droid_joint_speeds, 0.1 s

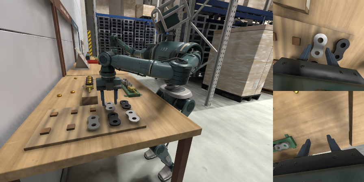R joints 131 96 -104 117 -81 115 34, 301 -451 164, 1 1 -100, -19 -98 -1, 55. L joints 82 36 -77 83 -97 97 -51, 529 190 46, -1 -1 -100, -99 13 1, 48. Torso joints 329. Base. Camera 674 741 307, -44 -83 -33, -89 46 4

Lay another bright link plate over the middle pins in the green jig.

[0.00, -0.01, 0.00, 0.00, 0.00, -0.01, 0.00, 0.50, -0.05, 0.00, -0.03, -0.03, -0.04, -0.07, -0.03, 0.56, 0.001, 0.000, 0.000, 0.00]
